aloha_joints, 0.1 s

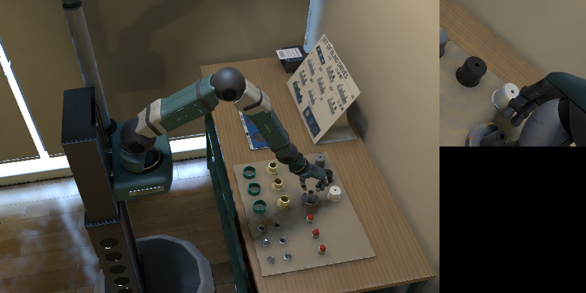R joints 9 50 103 -10 0, 645 -75 84, 0 0 -100, 99 -16 0, 32, tips 15 24 124, 24 71 125, 6 70 125. Torso joints 677. Base. Camera 120 -1072 1434, 13 68 -72, 98 -20 -1
[0.153, 0.867, 1.804, -0.171, 0.006, 0.33, 0.015, 0.024, 0.124, 0.024, 0.071, 0.125, 0.006, 0.070, 0.125, 0.677, 0.000, 0.000, 0.000]

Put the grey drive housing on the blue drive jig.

[0.160, 0.872, 1.801, -0.176, 0.000, 0.33, 0.015, 0.023, 0.124, 0.024, 0.070, 0.125, 0.006, 0.071, 0.125, 0.677, 0.000, 0.000, 0.000]
